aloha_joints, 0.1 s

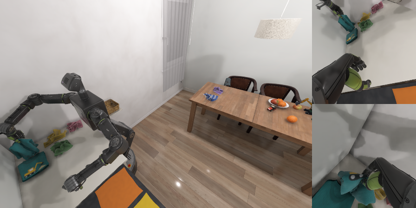R joints 101 42 -110 84 72 -96 129, 554 -330 976, 5 9 -99, 8 -99 -8, 0, tips 10 40 123, 17 53 125, 4 55 126, -12 48 122, -28 49 109. L joints 86 85 -105 103 123 -55 -76, 367 359 890, 0 0 -100, -23 97 0, 41, tips 15 -19 124, 21 -75 126, 4 -75 125, -13 -76 121, -28 -77 109. Torso joints 434. Base. Camera 259 991 1774, -61 -54 -58, -64 77 -4
[1.495, 1.484, -1.838, 1.799, 2.145, -0.966, -1.319, 0.43, 0.015, -0.019, 0.124, 0.021, -0.075, 0.126, 0.004, -0.075, 0.125, -0.013, -0.076, 0.121, -0.028, -0.077, 0.109, 1.765, 0.726, -1.918, 1.471, 1.259, -1.673, 2.243, 0.00, 0.010, 0.040, 0.123, 0.017, 0.053, 0.125, 0.004, 0.055, 0.126, -0.012, 0.048, 0.122, -0.028, 0.049, 0.109, 0.434, 0.000, 0.000, 0.000]

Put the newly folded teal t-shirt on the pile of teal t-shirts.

[1.495, 1.484, -1.838, 1.799, 2.146, -0.966, -1.319, 0.43, 0.015, -0.019, 0.124, 0.021, -0.075, 0.126, 0.004, -0.075, 0.125, -0.013, -0.075, 0.121, -0.028, -0.077, 0.109, 1.741, 0.694, -1.910, 1.470, 1.259, -1.676, 2.280, 0.00, 0.018, 0.065, 0.111, 0.020, 0.038, 0.119, 0.004, 0.046, 0.122, -0.012, 0.047, 0.122, -0.028, 0.049, 0.109, 0.434, 0.000, 0.000, 0.000]
